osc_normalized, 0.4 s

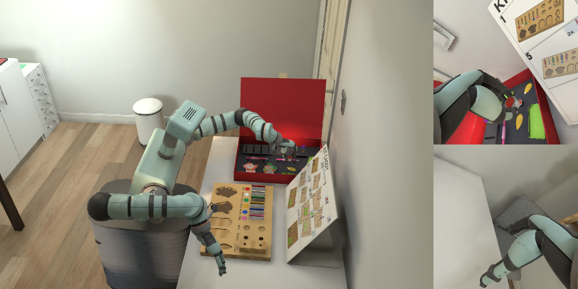R 400 -473 189, 0 0 -100, 64 -77 0, 81, tips 13 -10 103, 18 89 104, 3 90 105. L 648 145 152, 13 7 -99, -89 -43 -15, 18, tips 13 -24 104, 18 -56 105, 4 -54 105. Base. Camera 562 -1288 1266, -13 80 -59, 99 14 -4

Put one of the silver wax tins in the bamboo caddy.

[0.000, -0.002, -0.001, 0.000, 0.000, 0.000, -1.00, 0.000, 0.000, 0.000, 0.000, 0.000, 0.000, 0.000, 0.000, 0.000, -0.272, -0.515, -0.088, -0.002, 0.008, -0.249, 0.93, 0.000, 0.000, 0.000, 0.000, 0.000, 0.000, 0.000, 0.000, 0.000, 0.000, 0.000, 0.000]
